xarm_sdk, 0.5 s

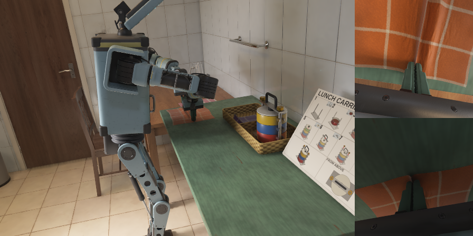R 315 52 878, 0 21 -98, -100 -1 0, 2. L 311 298 878, -1 -22 -98, -100 1 1, 2. Base. Camera 25 -1458 1482, 12 93 -36, 98 -17 -11
right.set_servo_cartesian([315.4, 51.9, 877.6, -179.8, 12.0, -89.6])
right.set_gripper_position(14)
left.set_servo_cartesian([311.4, 297.5, 877.8, 179.5, -12.5, -90.5])
left.set_gripper_position(17)
base.move(0.0, 0.0, 0.0)

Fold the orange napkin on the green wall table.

right.set_servo_cartesian([311.7, 48.7, 914.5, -181.2, 12.1, -91.3])
right.set_gripper_position(1)
left.set_servo_cartesian([315.1, 296.4, 915.6, 179.4, -13.1, -91.4])
left.set_gripper_position(42)
